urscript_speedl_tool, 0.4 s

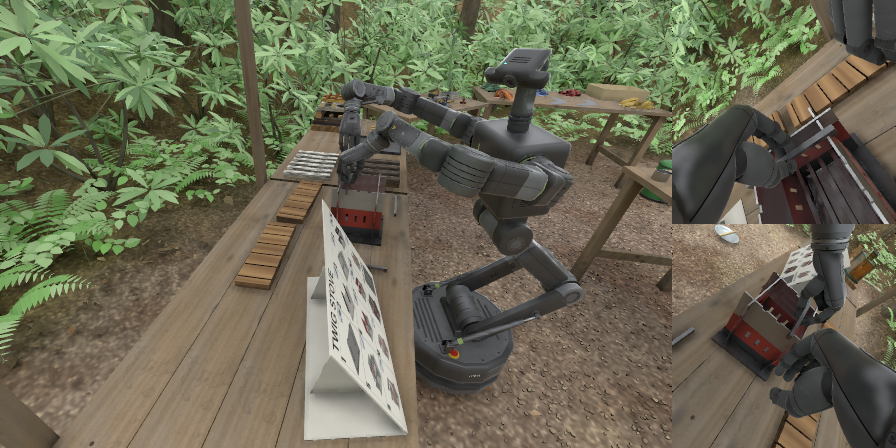R 82 425 1110, 1 100 0, -5 0 -100, 15, tips 15 32 125, 21 62 126, 5 61 125, -12 62 121, -28 64 109. L 63 454 934, -5 100 0, 98 4 -20, 3, tips 15 -38 125, 23 -56 125, 7 -56 126, -10 -43 56, -22 -42 51. Base. Camera 644, 2 56 83, 100 -4 0

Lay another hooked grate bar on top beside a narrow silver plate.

speedl(in_tool([0.000, 0.000, 0.000, 0.00, 0.00, 0.00]), a=5) # right
rq_move(216) # right
set_thumb([0.000, 0.000, 0.000]) # right
set_index([0.000, 0.000, 0.000]) # right
set_middle([0.000, 0.000, 0.000]) # right
set_ring([0.000, 0.000, 0.000]) # right
set_little([0.000, 0.000, 0.000]) # right
speedl(in_tool([0.000, 0.000, 0.002, 0.00, 0.00, 0.00]), a=5) # left
rq_move(233) # left
set_thumb([-0.001, 0.030, 0.009]) # left
set_index([0.003, -0.020, 0.006]) # left
set_middle([0.002, -0.018, 0.007]) # left
set_ring([0.000, 0.000, 0.000]) # left
set_little([0.000, 0.000, 0.000]) # left
set_base([0.000, 0.000, 0.000])
